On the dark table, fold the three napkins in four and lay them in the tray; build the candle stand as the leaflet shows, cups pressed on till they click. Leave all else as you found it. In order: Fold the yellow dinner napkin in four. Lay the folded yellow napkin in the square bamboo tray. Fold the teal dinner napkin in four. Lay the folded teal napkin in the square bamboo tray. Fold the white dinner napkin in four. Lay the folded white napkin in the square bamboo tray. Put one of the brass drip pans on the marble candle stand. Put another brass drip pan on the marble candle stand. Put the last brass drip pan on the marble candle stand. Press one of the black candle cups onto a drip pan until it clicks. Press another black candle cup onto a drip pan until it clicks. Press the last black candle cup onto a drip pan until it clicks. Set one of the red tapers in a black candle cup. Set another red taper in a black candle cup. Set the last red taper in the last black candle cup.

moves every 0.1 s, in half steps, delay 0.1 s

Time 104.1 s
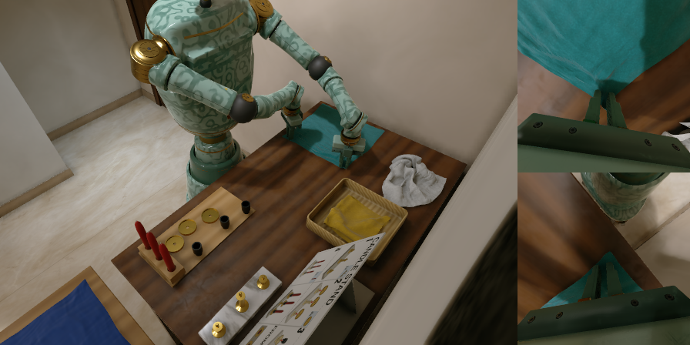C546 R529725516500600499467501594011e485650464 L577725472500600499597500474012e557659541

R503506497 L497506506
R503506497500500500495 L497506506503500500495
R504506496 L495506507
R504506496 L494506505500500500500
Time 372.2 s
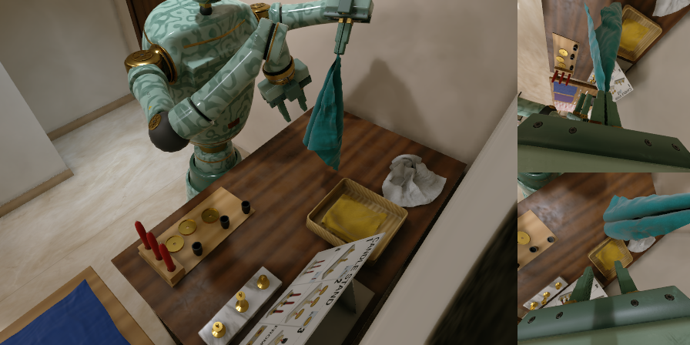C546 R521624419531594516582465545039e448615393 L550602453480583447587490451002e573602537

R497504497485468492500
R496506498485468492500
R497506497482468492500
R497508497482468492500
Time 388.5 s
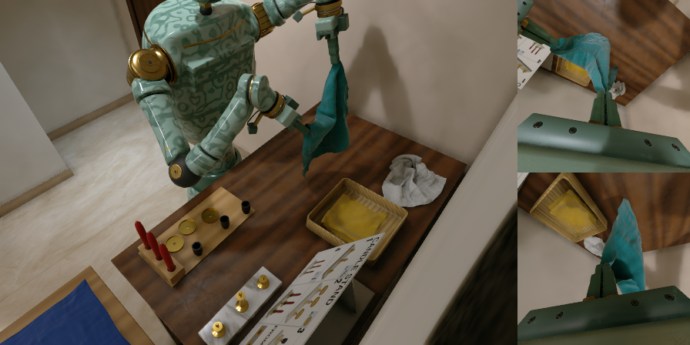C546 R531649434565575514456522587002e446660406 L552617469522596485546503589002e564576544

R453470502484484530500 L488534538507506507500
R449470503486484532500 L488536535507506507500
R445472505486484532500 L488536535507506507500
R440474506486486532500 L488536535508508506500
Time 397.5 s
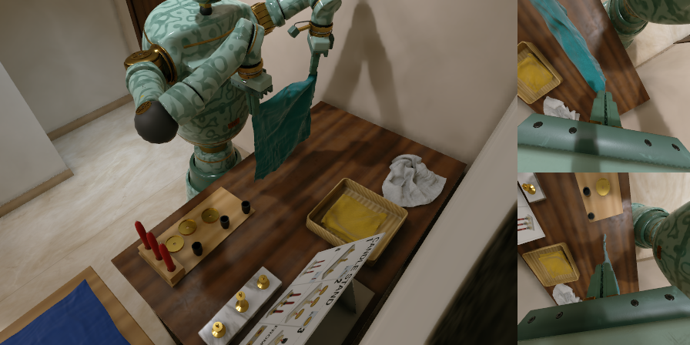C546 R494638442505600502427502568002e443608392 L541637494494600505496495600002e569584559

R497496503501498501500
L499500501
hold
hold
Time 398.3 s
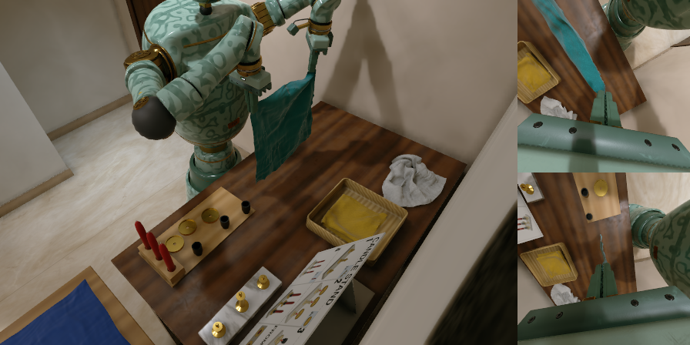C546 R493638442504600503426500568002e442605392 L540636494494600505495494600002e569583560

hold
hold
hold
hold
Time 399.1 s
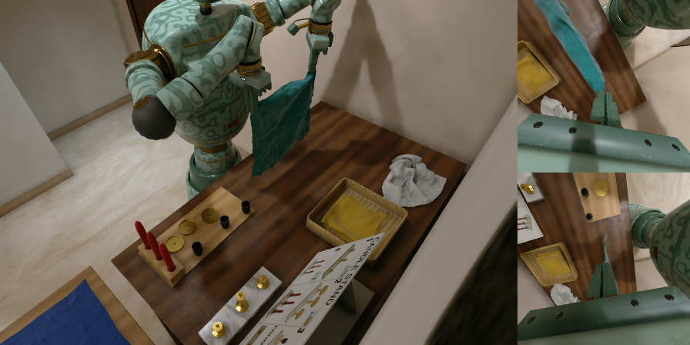C546 R493638442504600503426500568002e442605392 L540636494494600505495494600002e568583560

hold
hold
hold
hold
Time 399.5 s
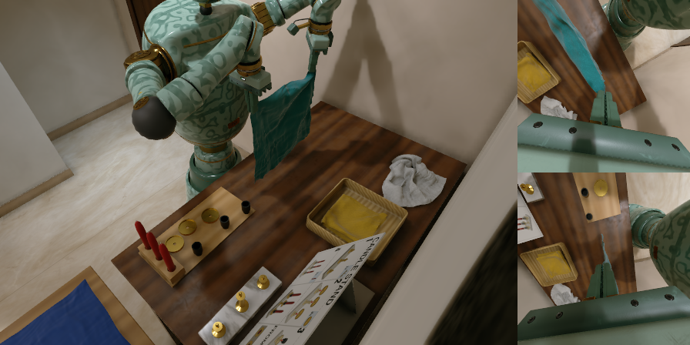C546 R493638442504600503426500568002e442605392 L540636494494600505495494600002e568583560

hold
hold
hold
hold
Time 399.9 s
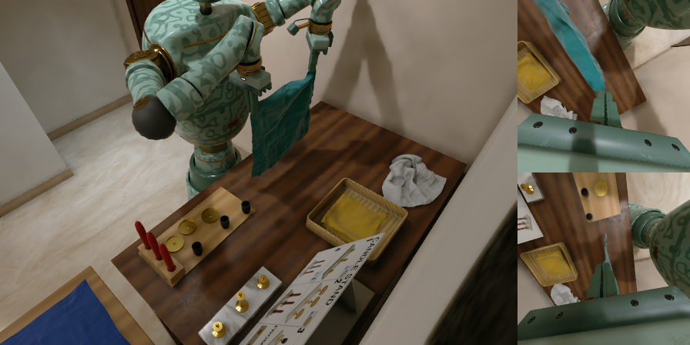C546 R493638442504600503426500568002e442605392 L540636494494600505495494600002e568583560

hold
hold
hold
hold
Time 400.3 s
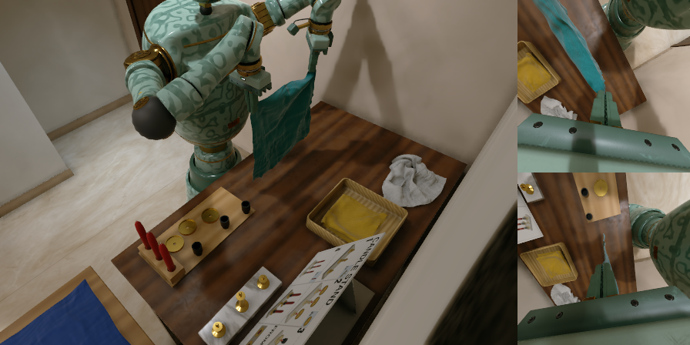C546 R493638442504600503426500568002e442605392 L540636494494600505495494600002e568583560

hold
hold
R494504505 L496506504500504500500
R488510511 L491514508499508501500
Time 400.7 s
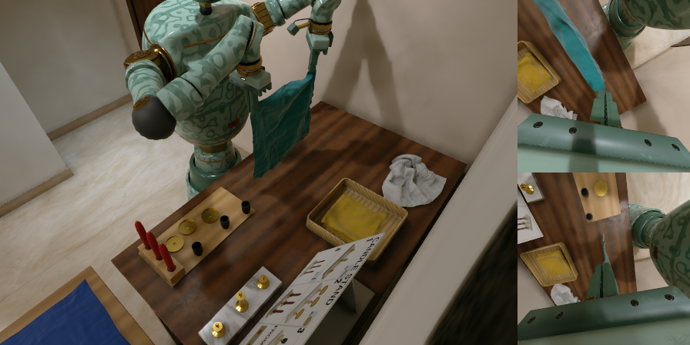C546 R493638442504600503426500568002e442605392 L540636494494600505495494600002e568583560

R485520513 L487526512499516501500
R487530515 L487538515496524501500
R494540508500500500500 L491546511496526501500
R501544499499500499500 L497550506496526501500e516544499
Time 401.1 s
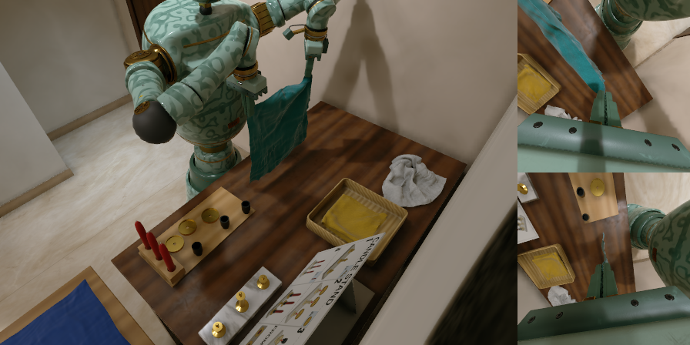C546 R490643445504600503426501568002e442607391 L537643497493600504509497599002e570587561

R510544491497500497500 L501552499497524500500e516544494
R516540485497500497500 L506552495496524498500e513544491
R522534480496500496500 L512548489496524498500
R527532476496500496500 L519542482494526497500
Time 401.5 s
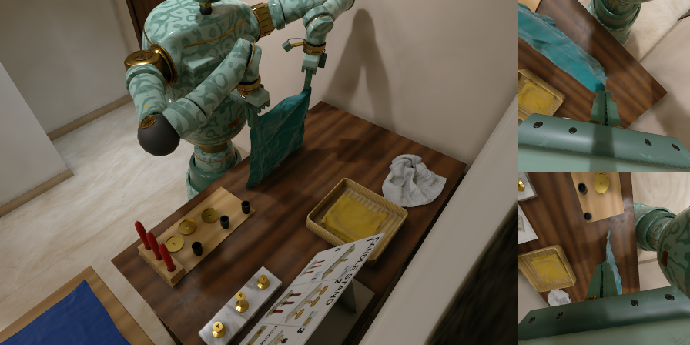C546 R493652442506600501426503568002e442616391 L538654496494600503528499596002e574596560

R527532473496500496500e501542501 L525538477496526496500
R525534474 L530538473496522496500
R525534477496500496500 L530538473496518496500
R525532477496500496500 L529536476495516494500
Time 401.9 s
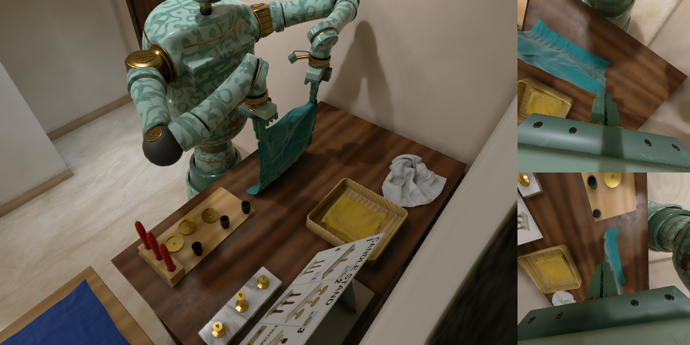C546 R499660437508600499427506567002e442624391 L544663491496600501545501590002e576604557

R524532478496500496500 L528536477495516494500
R524534478496500496500 L527536476496516496500
R524536476496500496500 L528538474496514496500
R524534476 L528538474496514496500
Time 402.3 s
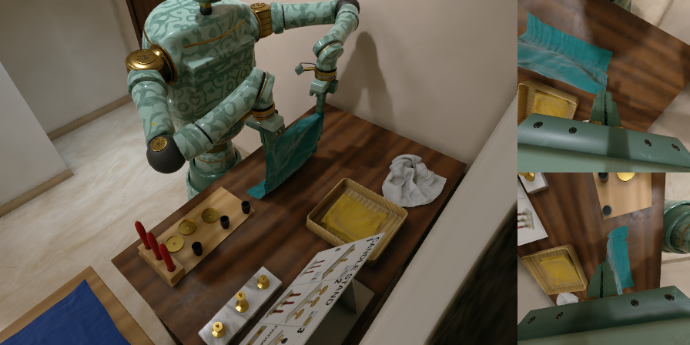C546 R505667432511599496427511567002e442632392 L550671485499600498555502584002e576611555

R525534477496500496500 L527536476496512496500
R525534477e501544513 L527536476495510494500
R524534478496500496500 L527538476495508494500
R524534478496500496500 L528538477497506494500
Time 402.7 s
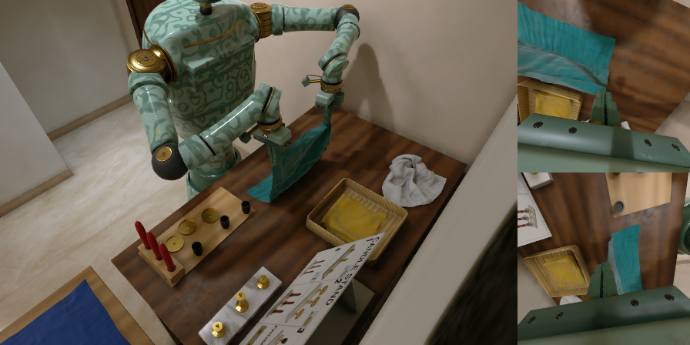C546 R510675426513599494427514567002e443640394 L556680480502600495562503579002e577617552

R524534478496500496500 L528538477497506494500
R524534478497500494500 L527536476496506496500
R524534478497500494500 L527536476496506496500
R521530478496500496500 L524534478496506496500
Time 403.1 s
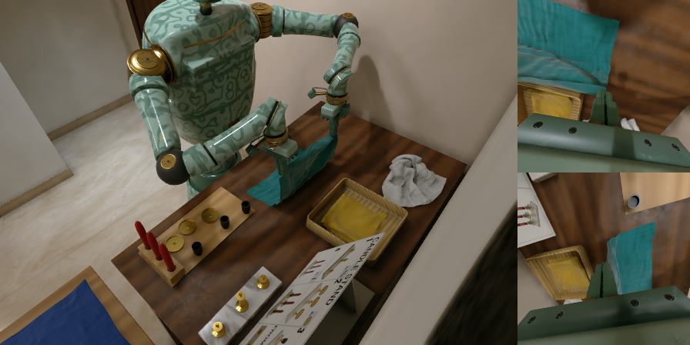C546 R516683422516598492427517567002e443648397 L562688474505600492565502576002e576623549

R515522484 L518524484
R509514492 L510514491497502497500
R504506496 L504506496499502499500
hold
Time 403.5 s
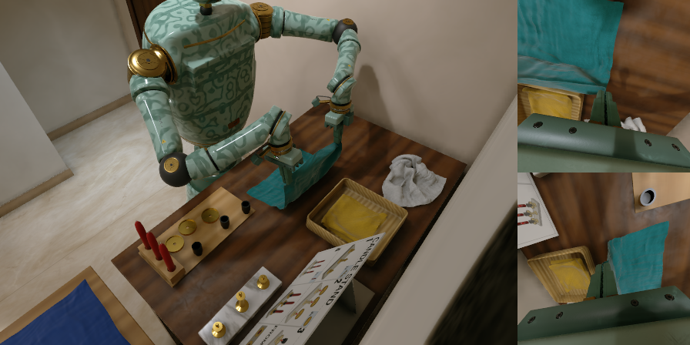C546 R519687419518598491428519566002e443652400 L566693471507599490567502574002e576627547

hold
R499498501499500499500
hold
hold
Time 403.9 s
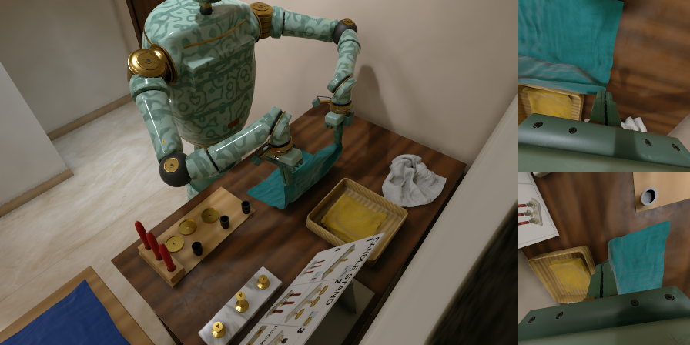C546 R519687418518598490428520566002e443652400 L566693471507599490568502574002e576627547

R496504504 L496504504
R490510507497500497500 L491510508500502503500
R483520511494502497500 L482518513501502507500
R477530513493502495500 L475524517502500509500
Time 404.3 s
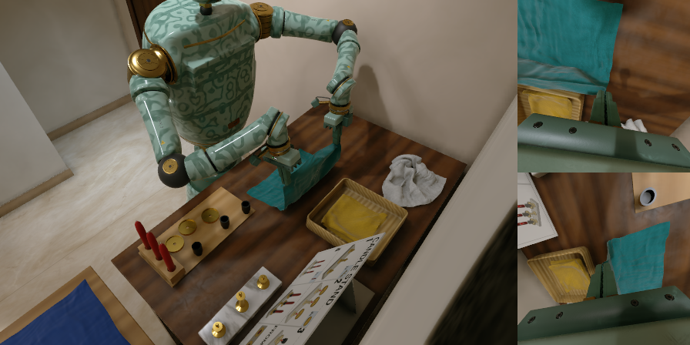C546 R518689419520597489428522566002e442653400 L564695472505599490568504573002e576628547

R472536517492500494500 L472530520504500510500
R471536518492500494500e468534513 L471532518502500511500
R472536517492500494500 L471532518502500511500
R472538517490500495500 L471530518502500511500
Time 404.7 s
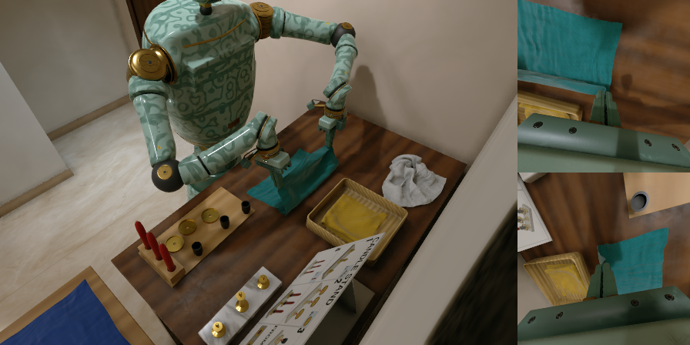C546 R512697423523596483430529565002e436659402 L558701476498600492567507573002e575631549

R471538518489500494500 L469532520502500514500
R472538517489502494500 L469532520502500514500
R472538517490502492500 L471530518504500513500
R472538517490500492500 L471530518504500513500
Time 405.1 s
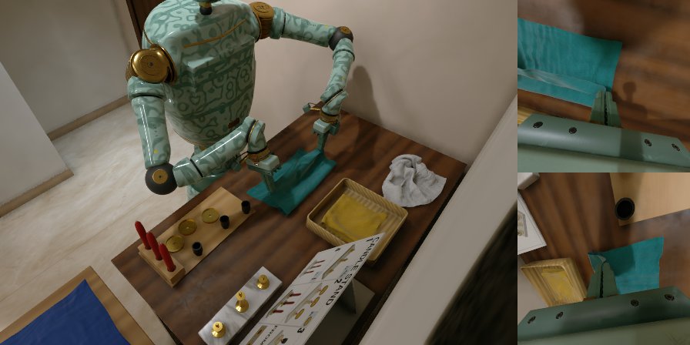C546 R506705427528593476432537563002e429665404 L552708480488599495566512574002e575635551

R472538517490500492500 L471532518502500514500
R472538517492500494500 L471532521502500514500
R472536517492500494500 L472530520504500513500
R475534517493500493500 L475528517502500511500
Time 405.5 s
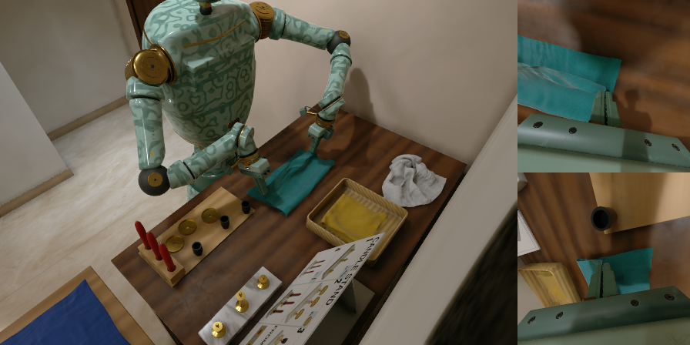C546 R500714430533590470434544561002e422670407 L546715484478597497565517574002e573640553

R481526512 L481522512502500509500
R488516508497500497500 L488512508503500506500
L493506504
R497502500
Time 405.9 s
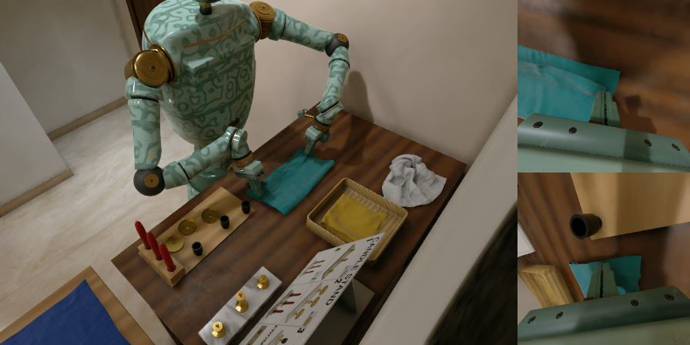C546 R497719433536588468435548559002e418673410 L542719486472596499564519575002e572643554

hold
hold
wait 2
R494508505496500496500 L497508503
R488518511493500493500 L496516504
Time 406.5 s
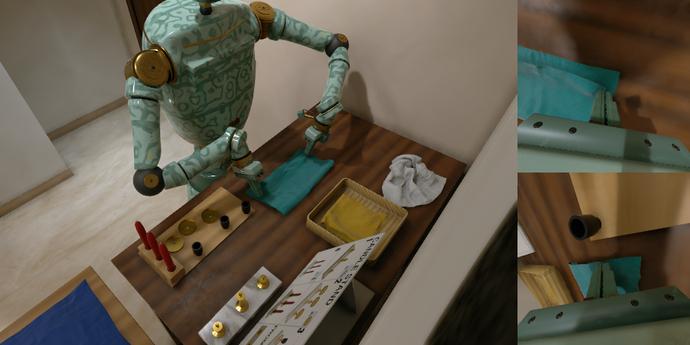C546 R497719433536588468435548559002e417673410 L542720486472596499564519575002e572643554

R487518512495500494500 L494518505
R490512509497500497512 L494514505500500500512
hold
R497498503500500500508 L500500503500500500508
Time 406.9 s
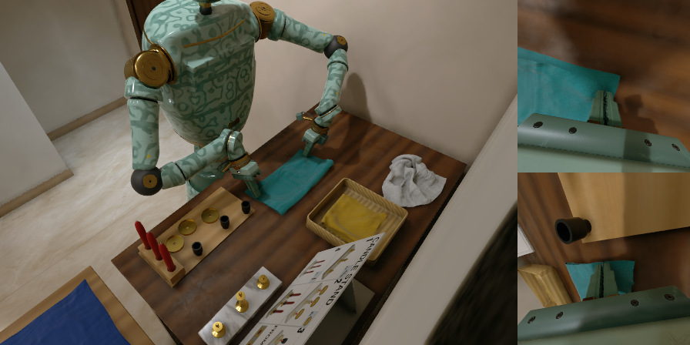C546 R495722435539585465437553558014e414675412 L541723487472596499563519575014e572645554

R496494501 L503496503
R494492503 L504492504
R493480501501500501500 L504488504500500497500
R490468501501498504507 L505486506500500494504
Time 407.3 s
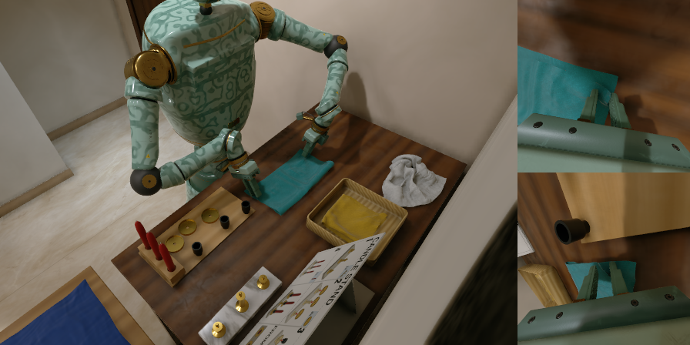C546 R494721435539585465437552558022e414675412 L542723488472596499563519575022e572644555

R486454499502492509500 L505478509503502492500
R485442498504488513500 L505470512503502489503
R489442491504482516500 L505466509505502487500
R498448486502476517504 L501468507505502485503
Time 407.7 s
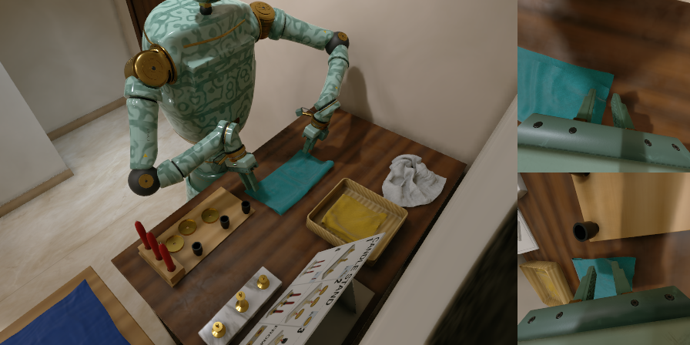C546 R491712435535588468432547555029e414672409 L543718490478598500565514575029e573641556

R505452479502474517500 L497468506502502485500
R512454475502472517500 L494468503502500485503
R521460470502472517500 L491470502502500485500
R529468463502474517505 L486474502501502486500
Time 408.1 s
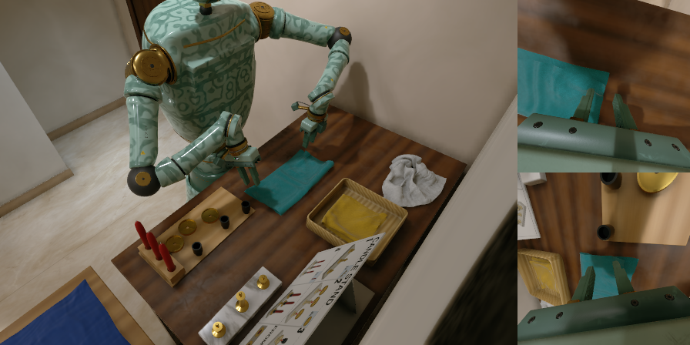C546 R492701431529593476417537541033e418665402 L543711491489599503567505574035e574637554

R537476458502476517500 L483476499501502486500
R540482458502476514500 L483478499501500486503
R534490466502482511500 L485484498502500490500
R522496477501488507500 L490490498500500494500
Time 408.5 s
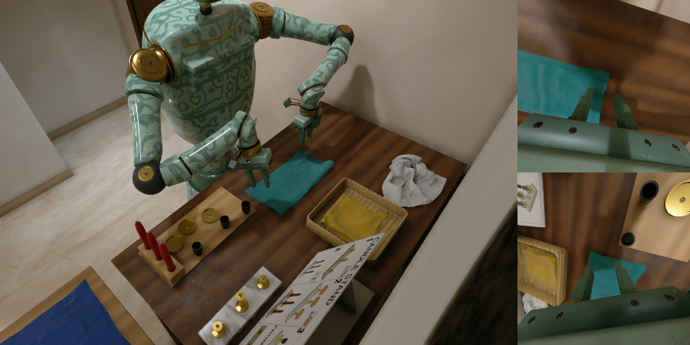C546 R499696422521596482406525524038e425658398 L539706491500600503567497574038e575633550

R512498486 L494494500
R504498496
hold
hold
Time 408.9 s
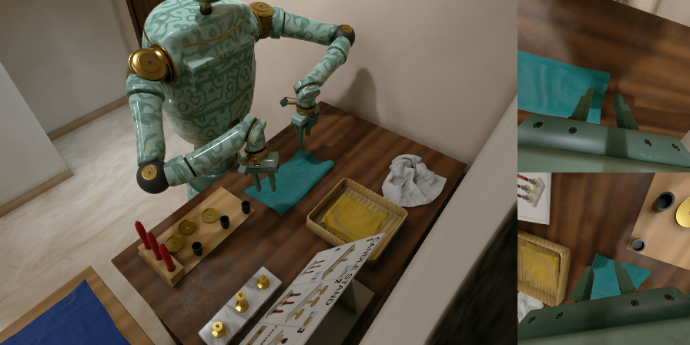C546 R503696418519597483404522519038e428657398 L538704491503600503567496574038e575632548

R504500499499496501500 L494500497
R510500496500490503500 L488500492
R520500492501480504500 L481500485499500499500
R529500493501472507500 L474502478
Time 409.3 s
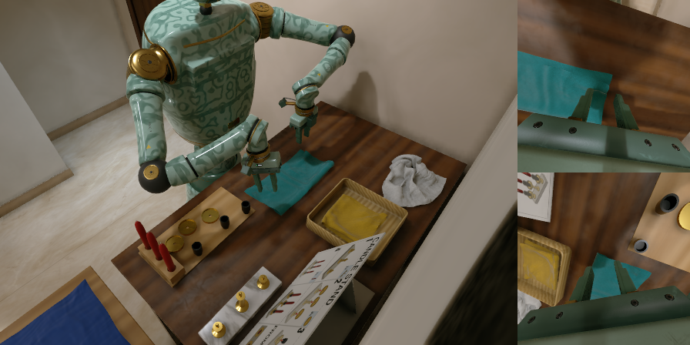C546 R504696418518597484403520514038e429657398 L536705490503600503567496574038e575633547

R536502497501470510500 L469502474499500499500
R538504500501468510500 L469504474497500500500
R539504505501466507500 L470504473496500498500
R536506510501466507500 L470506473
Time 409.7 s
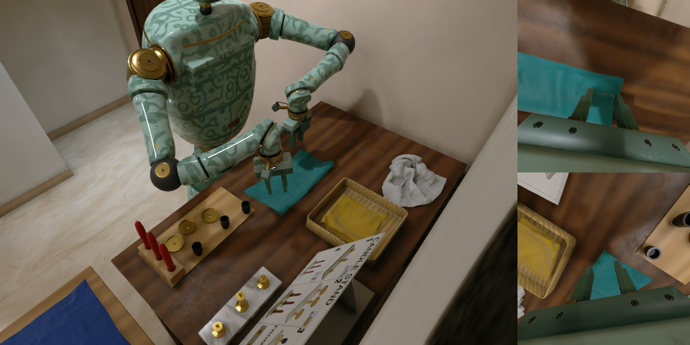C546 R512696417514598489401513491038e436656400 L530705484504600502567496574038e573634539

R536506516502468509500 L470506473497502500500
R536506519502468509500 L470508473497502500500
R534508523500466508500 L470508473497500500500
R533508527500466508500 L470508473497500500500
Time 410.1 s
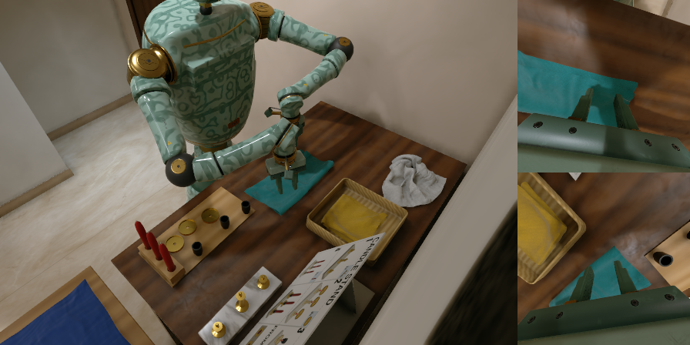C546 R520698420509599493406506467038e446656403 L524707478505600500568497573038e571636530

R534512534503468506500e544510530 L470510470496502501500
R535518541504472504500e541516536 L470514470
R539526551504472504500 L472516472497502500500
R544534557504472504500 L473518473
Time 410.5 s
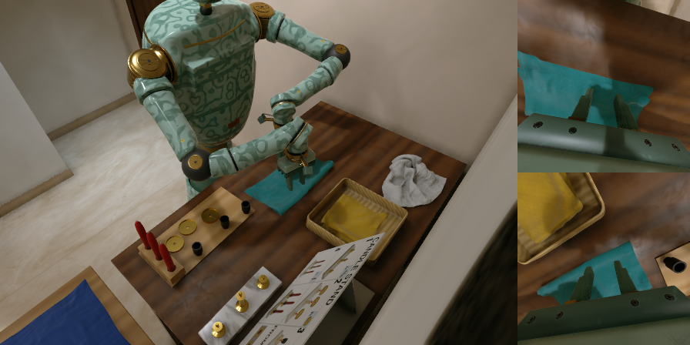C546 R528702428505600497416502446038e455658410 L517710472504600498568498573038e567639523

R541542557504472504500 L478520479497500500500
R537548553506474503500 L482524484496500501500
R529554541504482502500 L486530488
R520554528500490500500 L492532491
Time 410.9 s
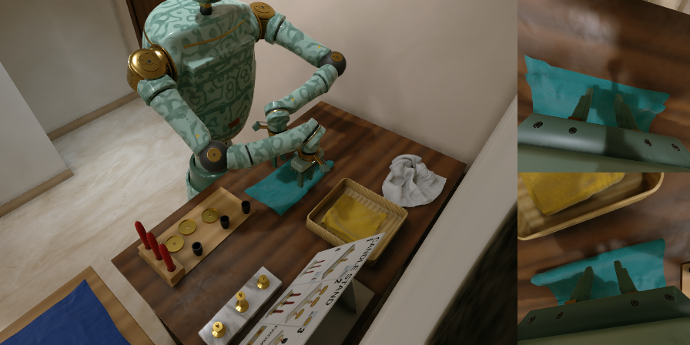C546 R537711440501600501429501430038e465661421 L513715467504600496569500573038e563643518

R511544517 L496526496
R504530510 L496516498
R501516504 L497508500
hold
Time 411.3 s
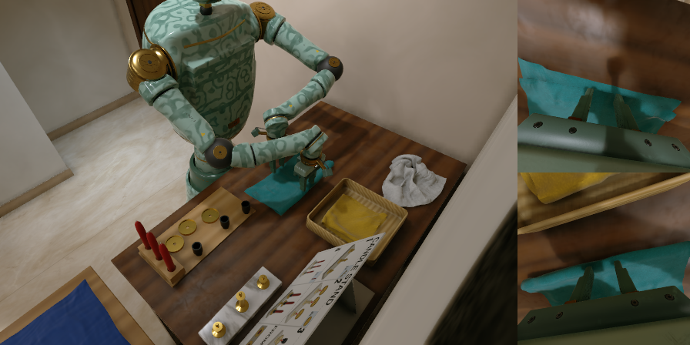C546 R539720443501600500431501428038e468664427 L512720466504600496569500573038e561647517

hold
hold
R496510501 L499510501
R494522503 L500524503
R497526503 L499526501
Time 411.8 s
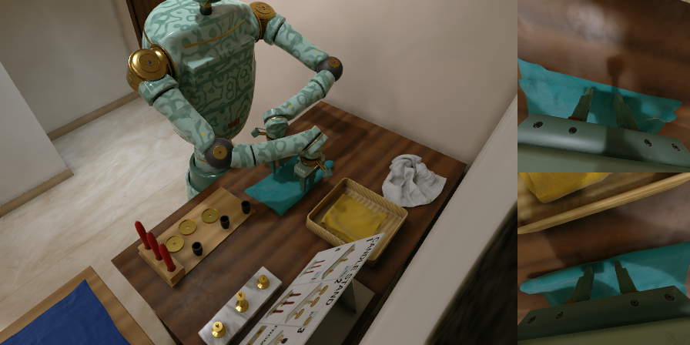C546 R539721443501600500431501428038e467664428 L512721466504600496569500573038e560648517

R499520501 L499522501
R499512501 L499512501
L500506503
L500506503501500499500
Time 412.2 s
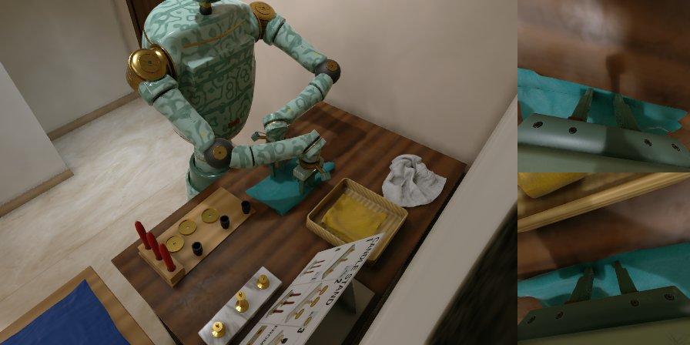C546 R539725443501600500431501428038e467665429 L512725466504600495569501572038e559650518

R499508501503500500495 L500506503501500499495
hold
hold
hold
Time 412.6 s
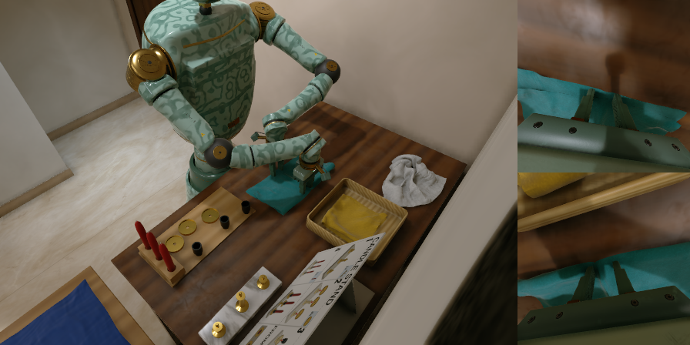C546 R539725443501600500431501428033e467665429 L512725466504600495569500572033e559650517

R499508501501500499496 L501506501501500499496
hold
hold
hold
R499508501503502500495 L501506501500500500495
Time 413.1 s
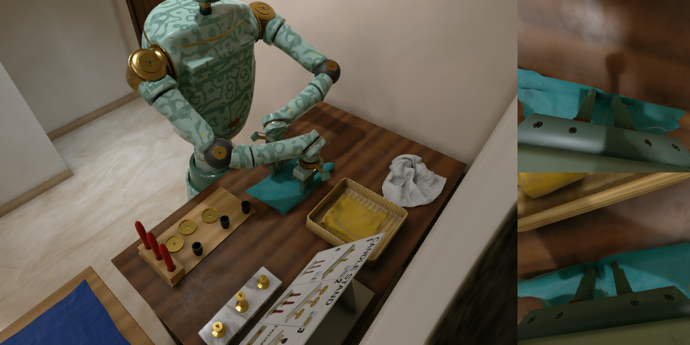C546 R539725443501600500431501428029e467665429 L511725466504600495569500572029e559650517

hold
hold
hold
R499508501501500501495 L500506503503500500496
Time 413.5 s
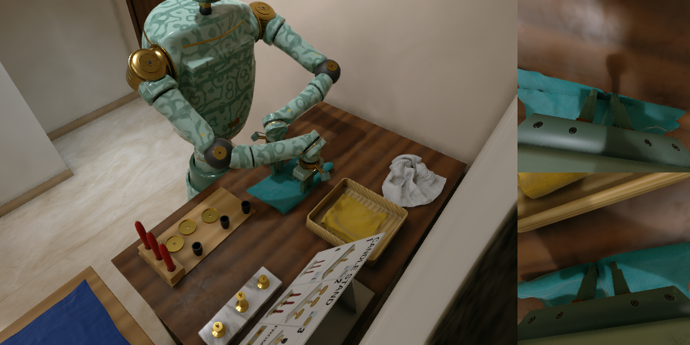C546 R539725443501600500430501428025e467665429 L511725466504600495569501572024e559650518

hold
hold
R499508501501500499500
R499508501501500499495 L501506504500500500495
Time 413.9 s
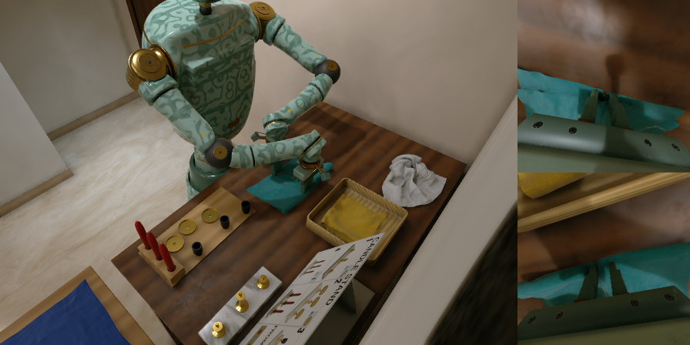C546 R539725443501600500431500428020e467665429 L511725466504600496569500572021e559650517

hold
hold
L501506501
R499508501503500500495 L501506501501500499496
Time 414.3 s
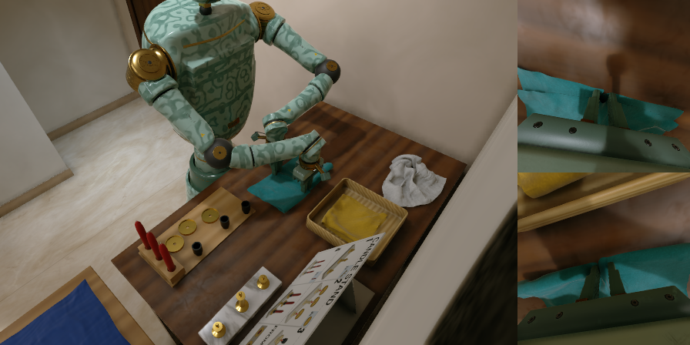C546 R539725443501600500431501428016e467665429 L511725466504600495569501572016e559650518

hold
hold
hold
R500508500500500500496 L501506504501500499497
L501506504501500499505
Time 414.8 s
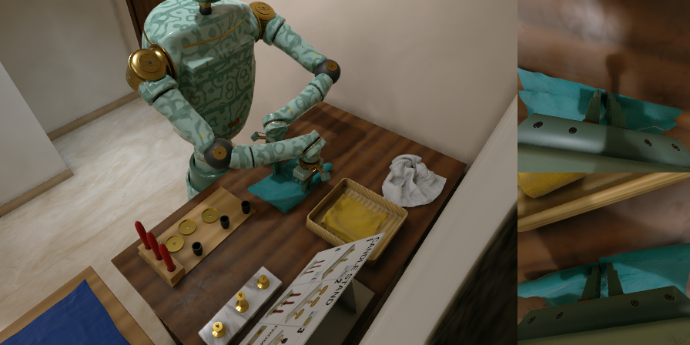C546 R539725443501600500431501428012e467665429 L511725466504600495569501572012e559650517

L501506501501500501490
hold
R497508500501500501495 L500506503
hold
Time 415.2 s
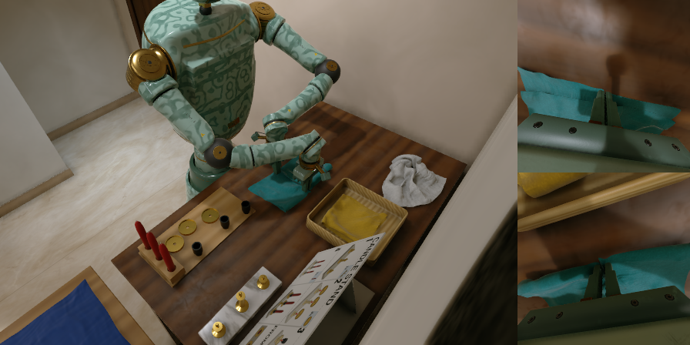C546 R539725443501600500431501428007e467665429 L512725466504600496569501572001e559650518

hold
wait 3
R499498499 L500496503
R499486499499500501500 L501484501
R501470499 L500468500
